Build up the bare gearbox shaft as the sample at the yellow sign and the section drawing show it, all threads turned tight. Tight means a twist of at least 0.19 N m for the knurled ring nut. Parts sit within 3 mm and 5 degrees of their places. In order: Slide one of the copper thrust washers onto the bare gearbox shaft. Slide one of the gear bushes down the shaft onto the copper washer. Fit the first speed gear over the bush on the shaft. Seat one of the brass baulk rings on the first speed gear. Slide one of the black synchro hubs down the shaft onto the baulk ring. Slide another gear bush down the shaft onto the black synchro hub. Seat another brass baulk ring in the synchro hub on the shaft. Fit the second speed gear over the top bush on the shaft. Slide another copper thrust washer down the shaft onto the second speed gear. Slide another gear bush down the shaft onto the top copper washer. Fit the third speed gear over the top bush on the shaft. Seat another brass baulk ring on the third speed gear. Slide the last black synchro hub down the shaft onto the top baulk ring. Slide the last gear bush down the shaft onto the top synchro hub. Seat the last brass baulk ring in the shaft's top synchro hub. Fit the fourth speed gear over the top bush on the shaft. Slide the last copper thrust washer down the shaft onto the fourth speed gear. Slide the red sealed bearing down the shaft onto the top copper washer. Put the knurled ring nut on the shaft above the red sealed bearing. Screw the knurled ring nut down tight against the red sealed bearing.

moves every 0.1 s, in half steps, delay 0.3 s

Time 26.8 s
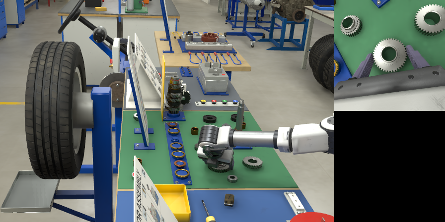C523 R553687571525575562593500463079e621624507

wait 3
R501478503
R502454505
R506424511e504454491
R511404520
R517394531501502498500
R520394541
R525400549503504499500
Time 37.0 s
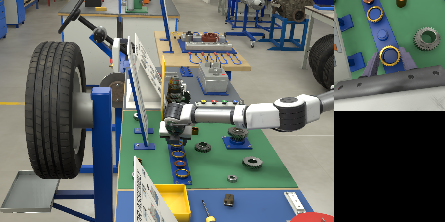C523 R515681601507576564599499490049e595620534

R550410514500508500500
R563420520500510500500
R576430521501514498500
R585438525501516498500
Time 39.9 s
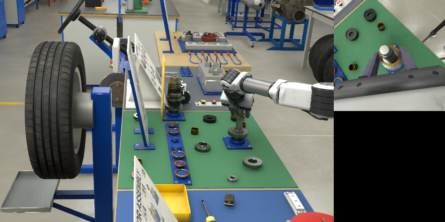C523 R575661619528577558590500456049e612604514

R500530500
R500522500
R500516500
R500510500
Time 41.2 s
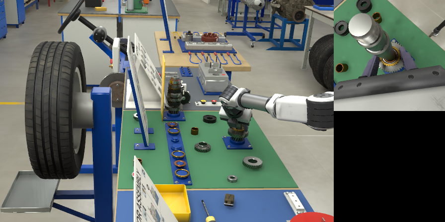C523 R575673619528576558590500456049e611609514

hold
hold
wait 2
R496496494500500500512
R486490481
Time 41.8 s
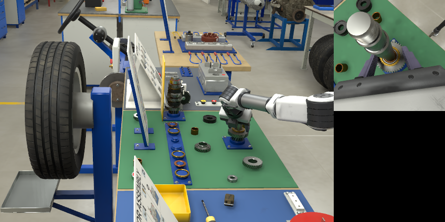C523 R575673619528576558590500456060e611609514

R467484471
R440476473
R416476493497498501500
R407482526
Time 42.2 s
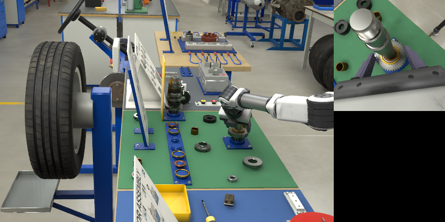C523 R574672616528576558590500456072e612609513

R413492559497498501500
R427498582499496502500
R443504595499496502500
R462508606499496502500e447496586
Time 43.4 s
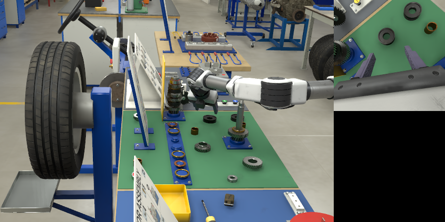C523 R548671660525578557592499461072e585610556

R512518524500498500500
R505510509
hold
R500500500
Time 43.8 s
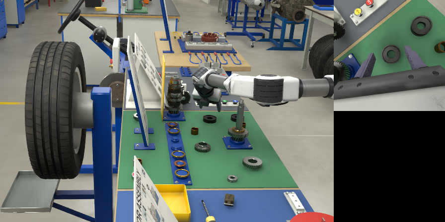C523 R553675672524579557592500462072e584612562

hold
R500504500
R499516502
R499530502
R499540502
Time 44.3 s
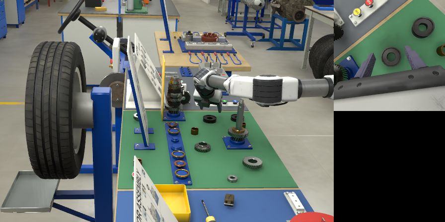C523 R553676673523579557593500462072e584612563

R497540501
R498532499
R500524500
R500516500
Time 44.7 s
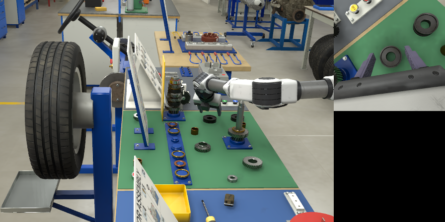C523 R553682673524579557593499462072e584616564

R500510500
hold
hold
R500500500500500500460
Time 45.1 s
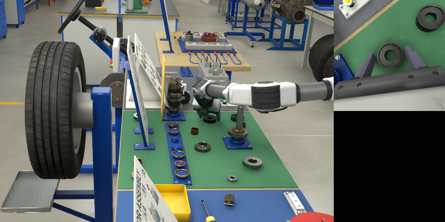C523 R553687673523579557593500462072e584619565

R500500500500500500460
R500500500500500500460
R500500500500500500460
R499500502500500500490
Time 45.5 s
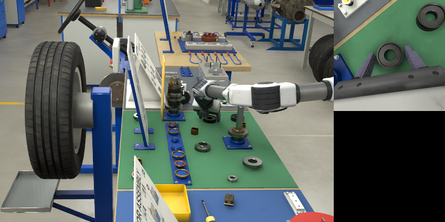C523 R553687673523579557593500462070e584619565

R499500502500500500490
R500500500500500500490
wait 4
R500480500
R502458496e501468492
R505430489
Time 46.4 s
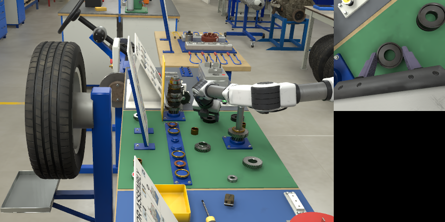C523 R553687673523579557593500462059e584619565

R509416478
R514408467500502500500
R515404459
R521408450500504500500
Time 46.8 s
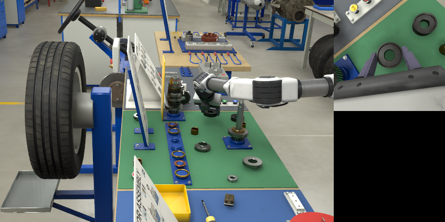C523 R554678672523579557593500463059e584613563

R523412445
R525416439
R525422435501502498500
R528428427501504498500e540460436
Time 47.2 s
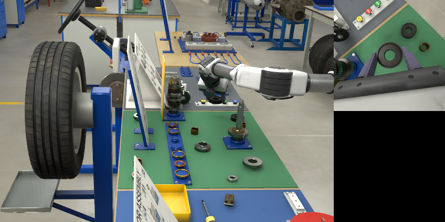C523 R557659663524579557592500461059e586602553

R530434424
R534440419500504500500
R535448415500504500500
R536466409500504500500
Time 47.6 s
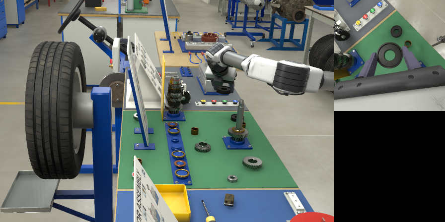C523 R563643649525579556592500460059e593594540

R536480409501504498500
R531498420501504498500
R525512435e543508453
R518522458
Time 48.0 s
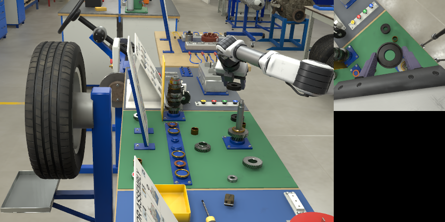C523 R570634631525579556591501458059e604589526

R510522476
R504514491
R499506497
hold
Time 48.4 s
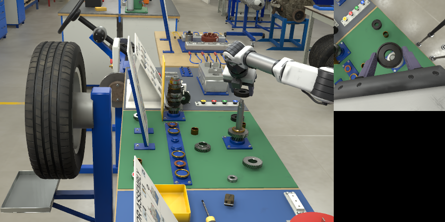C523 R576637619527579556590500456059e614591515

hold
R498510499
R499522497500502500500
R500532500
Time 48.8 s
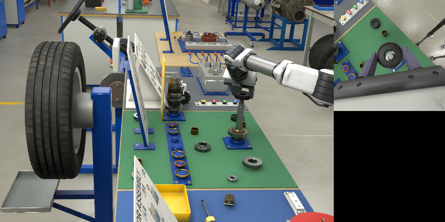C523 R576638619527579556590500456059e614592514

R500534500500500500500
R500536500
R501536498
R500546500
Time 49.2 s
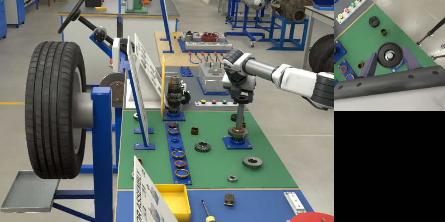C523 R575644619527579555590500456059e613595514

R500558500
R500566500
R500564500e496522500
R500556500e495520502
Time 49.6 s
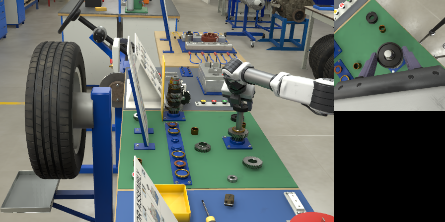C523 R575652619527579555590500456059e613598514

R500548500
R500538500
R500530500
R500522500
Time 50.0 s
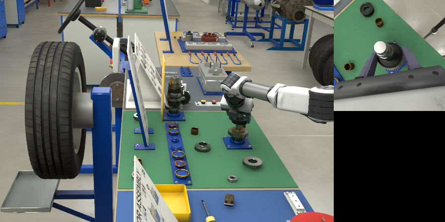C523 R575666619527579555590500456059e611605514

R500518500
R500510500
hold
hold
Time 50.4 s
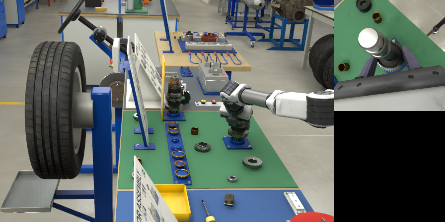C523 R575671619527579555590500456059e611607514

R500500500
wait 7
R500500500500500500511
hold
hold
hold
R500496500
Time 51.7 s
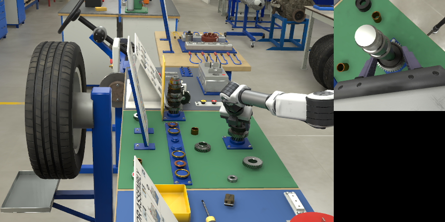C523 R575671619527579555590500456059e611608514

R499478497
R497456497
R497428497500502500500
R498406499500504500500
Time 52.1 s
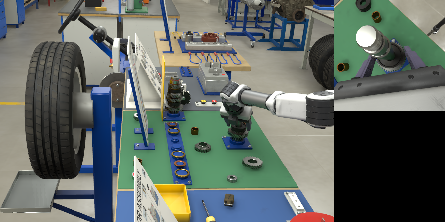C523 R575671619527579555590500456070e611608514

R499392502500506500500
R502392512500508500500
R510402532497516501500e481446531
R517420557497522501473
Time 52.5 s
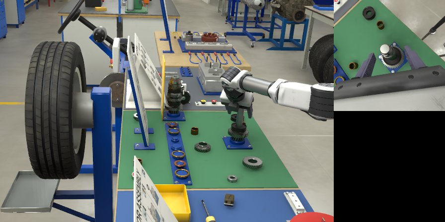C523 R575655618528579555589500455070e612602514

R525460580497530501500
R529504592497532501500
R531540593497532501500
R528558588499528502500
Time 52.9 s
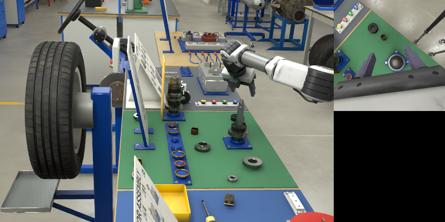C523 R578636629535580549581500442062e605591524

R528572579499524502500
R524584566499520502500e460534570
R517594553499516502500
R512598540501512503500
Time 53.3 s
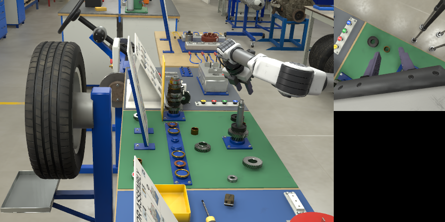C523 R583644645543581540569500427043e595594537

R509590525501508503500
R505578513499506502500
R501556507
R501538503
